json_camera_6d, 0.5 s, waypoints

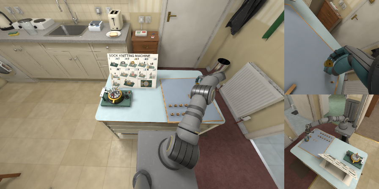R 493 -96 841, 0 58 81, -3 -81 58, 21, tips 13 22 104, 20 56 105, 5 56 105. Base. Camera 699, 0 -59 -81
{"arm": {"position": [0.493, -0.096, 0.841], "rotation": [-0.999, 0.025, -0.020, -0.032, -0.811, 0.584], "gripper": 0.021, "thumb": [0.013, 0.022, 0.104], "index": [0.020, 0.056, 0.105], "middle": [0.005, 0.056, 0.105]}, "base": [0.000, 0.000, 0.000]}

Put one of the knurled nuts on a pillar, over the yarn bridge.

{"arm": {"position": [0.490, -0.097, 0.841], "rotation": [-0.999, 0.034, -0.018, -0.038, -0.810, 0.585], "gripper": 0.007, "thumb": [0.014, 0.035, 0.101], "index": [0.019, 0.049, 0.104], "middle": [0.005, 0.050, 0.102]}, "base": [0.003, 0.120, -0.001]}
